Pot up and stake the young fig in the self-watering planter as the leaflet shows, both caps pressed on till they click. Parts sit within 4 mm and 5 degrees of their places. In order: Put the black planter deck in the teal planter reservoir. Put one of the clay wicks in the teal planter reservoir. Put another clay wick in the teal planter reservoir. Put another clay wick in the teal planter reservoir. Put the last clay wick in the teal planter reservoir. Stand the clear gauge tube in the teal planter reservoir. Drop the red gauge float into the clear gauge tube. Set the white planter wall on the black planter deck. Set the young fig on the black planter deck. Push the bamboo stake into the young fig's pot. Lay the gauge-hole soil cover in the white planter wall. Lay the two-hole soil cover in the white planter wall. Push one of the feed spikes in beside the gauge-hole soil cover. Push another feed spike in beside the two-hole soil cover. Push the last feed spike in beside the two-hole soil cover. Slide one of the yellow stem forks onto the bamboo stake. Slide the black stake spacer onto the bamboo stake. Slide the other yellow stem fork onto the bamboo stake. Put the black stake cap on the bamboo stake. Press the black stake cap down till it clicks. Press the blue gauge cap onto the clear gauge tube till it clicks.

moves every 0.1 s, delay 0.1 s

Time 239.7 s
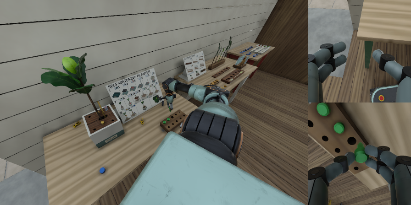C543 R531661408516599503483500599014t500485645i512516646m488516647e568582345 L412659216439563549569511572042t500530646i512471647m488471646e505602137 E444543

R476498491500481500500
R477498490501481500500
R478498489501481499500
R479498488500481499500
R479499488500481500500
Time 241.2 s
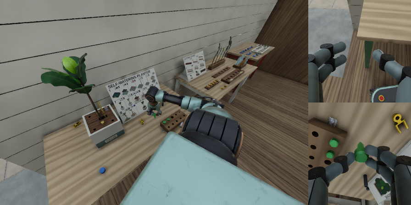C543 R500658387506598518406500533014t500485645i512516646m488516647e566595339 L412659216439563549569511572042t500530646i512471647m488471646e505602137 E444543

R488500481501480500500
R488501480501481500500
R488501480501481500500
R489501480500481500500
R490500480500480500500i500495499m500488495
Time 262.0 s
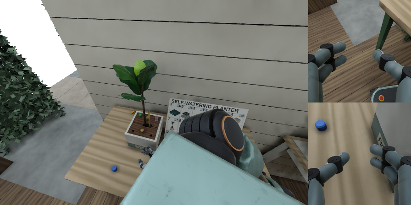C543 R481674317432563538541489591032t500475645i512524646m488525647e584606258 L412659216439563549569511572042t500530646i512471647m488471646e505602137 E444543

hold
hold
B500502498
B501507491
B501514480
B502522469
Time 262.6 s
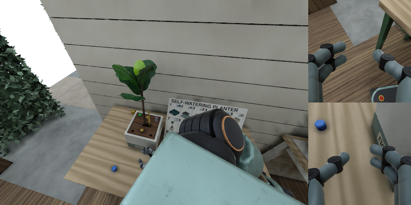C543 R481674316432563538541490591032t500475645i512524646m488525647e583606258 L412659216439563549569511572042t500530646i512471647m488471646e504602136 E444543

B503530458
B505536450
B506542441
B506547434
B507551428
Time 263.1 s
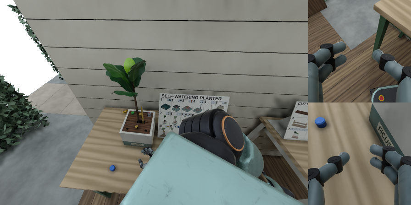C543 R481674317432562538541490591032t500475645i512524646m488525647e583606258 L412659216439563549569511572042t500530646i512471647m488471646e505602137 E444543

R499501499 B508554423
B509557419
B509559416
B509558417
B509557418
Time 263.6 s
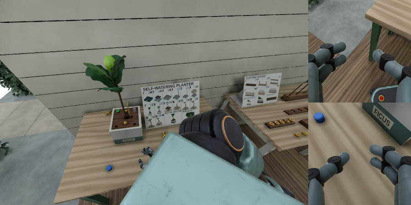C543 R481674317432562538541489591032t500475645i512524646m488525647e583606258 L412659216439563549569511572042t500530646i512471647m488471646e505602137 E444543

B509556419
B508552426
B507549431
B506544437
B505539444
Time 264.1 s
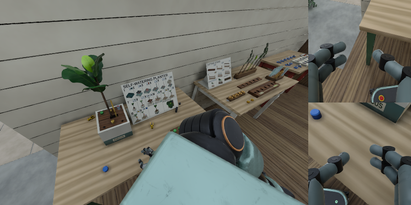C543 R481674317432562538541489591032t500475645i512524646m488525647e584606259 L412659216439563549569511572042t500530646i512471647m488471646e505602138 E444543

B504532454
B502526464
B501519473
B501510485
hold
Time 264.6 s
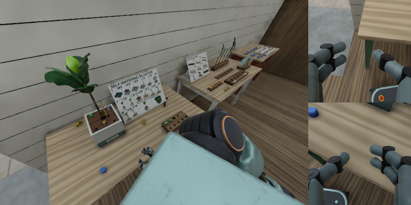C543 R481674317432563538541489591032t500475645i512524646m488525647e584606259 L412659216439563549569511572042t500530646i512471647m488471646e505602137 E444543

hold
hold
hold
hold
hold
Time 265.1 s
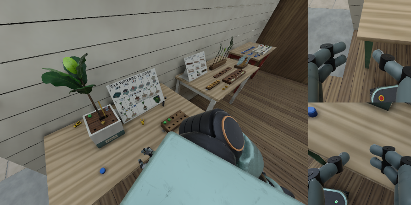C543 R481674316432563538541489591032t500475645i512524646m488525647e584606258 L412659216439563549569511572042t500530646i512471647m488471646e505602137 E444543

hold
hold
R504503507498499497500
R508505515497498493500
R511507524496498490500
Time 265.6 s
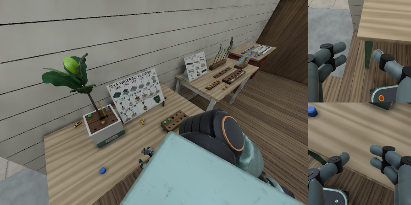C543 R482674317433564537540490591032t500475645i512524646m488525647e585606261 L412659216439563549569511572042t500530646i512471647m488471646e505602137 E444543

R514509530495498488500
R517509535495498486500
R518508540495497484500
R519507544494497483500
R519505546494497483500
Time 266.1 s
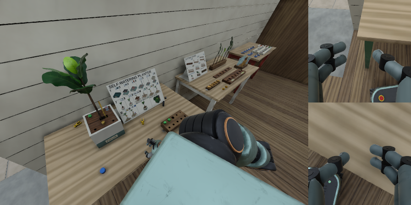C543 R490678333447580528534489594032t500475645i512524646m488525647e591601296 L412659216439563549569511572042t500530646i512471647m488471646e505602137 E444543

R519502547494497483500
R519500547494497483500
R520497547494497482500
R520495546494497483500
R521491546494496484500
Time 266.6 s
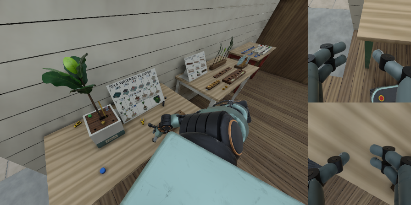C543 R501679357473595516525491596032t500475645i512524646m488525647e583585331 L412659216439563549569511572042t500530646i512471647m488471646e505602137 E444543

R522489544494496485500
R523487541494495486500
R522488533494495488500
R521489528495496490500
R519492522496497492500
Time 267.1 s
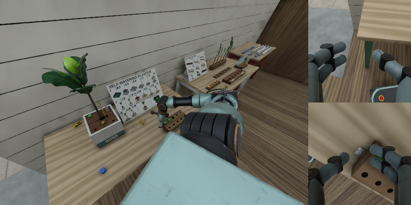C543 R513673379498600504516496599032t500475645i512524646m488525647e576581340 L412659216439563549569511572042t500530646i512471647m488471646e505602137 E444543

R516498515497497495500
R512504510498498496500
R507511505
R503515501
R501511499
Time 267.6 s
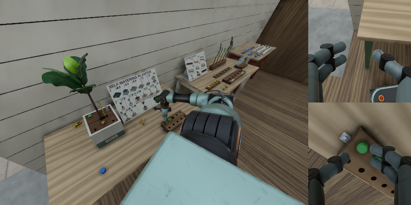C543 R520673387507600499512501599032t500475645i512524646m488525647e573585340 L412659216439563549569511572042t500530646i512471647m488471646e505602137 E444543

hold
R499501500
hold
hold
R500501500500499500500
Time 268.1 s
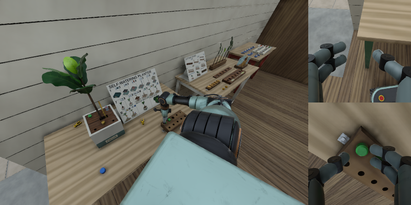C543 R520676387507600499512500599032t500475645i512524646m488525647e572589339 L412659216439563549569511572042t500530646i512471647m488471646e505602137 E444543

hold
R500504499
R501511499
R501516500
R502515501
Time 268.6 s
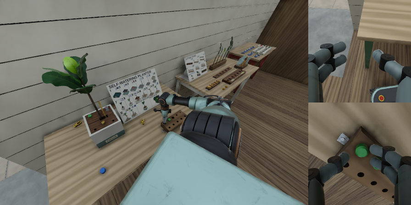C543 R521678386507600499511500599032t500475645i512524646m488525647e572591338 L412659216439563549569511572042t500530646i512471647m488471646e505602137 E444543

R501511500
R500506499501500500500
hold
R500501500
hold
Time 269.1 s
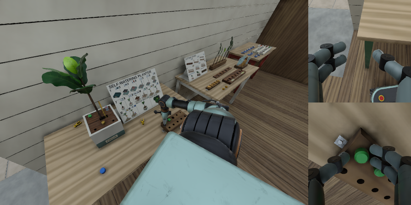C543 R521682387507600499511500599032t500475645i512524646m488525647e570595336 L412659216439563549569511572042t500530646i512471647m488471646e505602137 E444543

hold
Rt500505500i500495500m500494500
hold
Rt500505500m500494500
Rt500505500i500495500m500494500
Rt500505500i500496500m500494500
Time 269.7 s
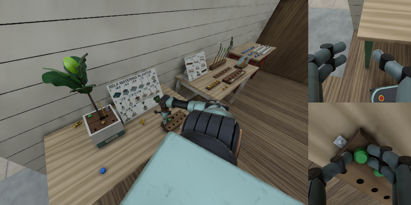C543 R521682387507600500511500599022t500480645i512520646m488519647e570595336 L412659216439563549569511572042t500530646i512471647m488471646e505602137 E444543

Rt500505500i500496500m500494500
Rt500499500i500495500m500499499
Rt500502499i500499500m500497499
R500501499t500508497i500496498m500492497
Rt500516494i500492497m500488496
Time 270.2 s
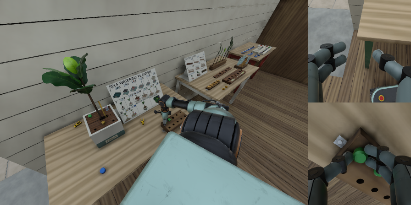C543 R521682387507600500511500599017t500481646i512516647m488516647e570595336 L412659216439563549569511572042t500530646i512471647m488471646e505602137 E444543

Rt500517493i500490496m500487495
hold
Rt500514494
Rt500512495i500492497m500488496
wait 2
R500495500
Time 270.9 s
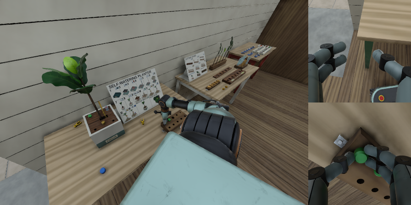C543 R521682387507600499511500599014t500484645i512515646m488516647e570595336 L412659216439563549569511572042t500530646i512471647m488471646e505602137 E444543

R500490500
R500487500
R500487499
R500485499
R500484500
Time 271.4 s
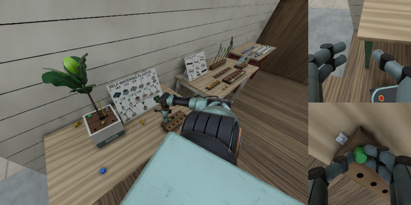C543 R521677387507600500511500599014t500484645i512515646m488516647e572590338 L412659216439563549569511572042t500530646i512471647m488471646e505602137 E444543

R499480500
R497479500500498500500
R492484499499495499500
R485493498499493499500
R476502496500491499500
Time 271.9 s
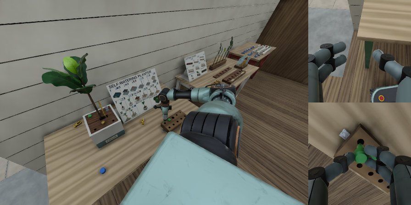C543 R520667387507600500508500600014t500484645i512515646m488516647e574578344 L412659216439563549569511572042t500530646i512471647m488471646e505602137 E444543

R469509493500488499500
R460513488500486499500i500491497
R454513483501485498500i500492497
R450511479501484498500i500491497
R449509476501484498500i500492497
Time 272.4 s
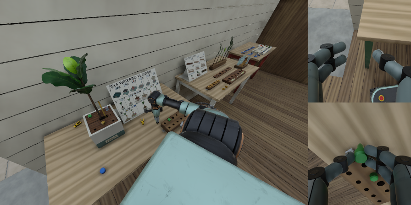C543 R502671382509600501486500599014t500484645i512515646m488516647e560604334 L412659216439563549569511572042t500530646i512471647m488471646e505602137 E444543

R450506473501485498500
R451502472501485498500
R450499471501485499500
R452496471501486499500
R453493471501487498500
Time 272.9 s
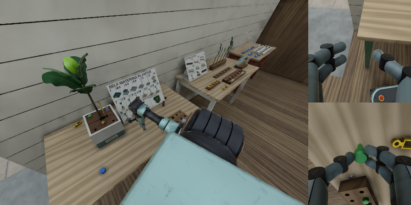C543 R476673368511599505459500591014t500484645i512515646m488516647e534623320 L412659216439563549569511572042t500530646i512471647m488471646e505602137 E444543

R452490471501487498500
R453487472502487498500
R454484473502488499500
R454481474501488499500
R455479476501488499500
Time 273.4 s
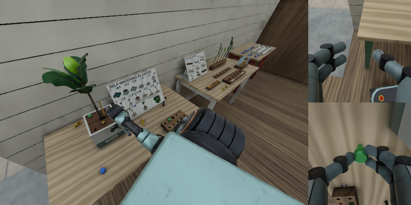C543 R452667354512599510439499579014t500484645i512515646m488516647e508627304 L412659216439563549569511572042t500530646i512471647m488471646e505602137 E444543

R454476477501488499500
R455474480502489499500
R455471483502489499500
R456469487502489499500
R457468492501489499500
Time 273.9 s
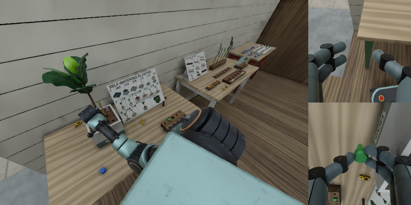C543 R428654343512598515424499564014t500484645i512515646m488516647e485619294 L412659216439563549569511572042t500530646i512471647m488471646e505602137 E444543

R458468497501489499500
R461469503501490500500
R468474509502492500500
R474481514502493500500
R479489517501493500500
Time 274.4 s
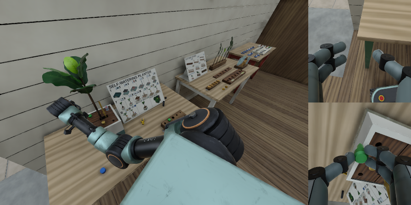C543 R407637342511597520413500550014t500484645i512515646m488516647e469603297 L412659216439563549569511572042t500530646i512471647m488471646e505602137 E444543

R487501516500495501500
R493510514500496501500t500511496
R498517509
R500518505
R501512502501500500500
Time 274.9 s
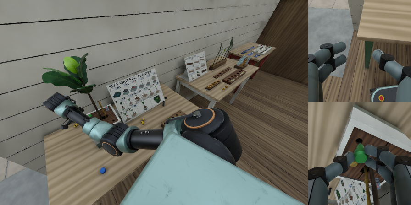C543 R400638350509597521409499542014t500484645i512515646m488516647e465596303 L412659216439563549569511572042t500530646i512471647m488471646e505602137 E444543

hold
R501501499
R501501499
hold
hold
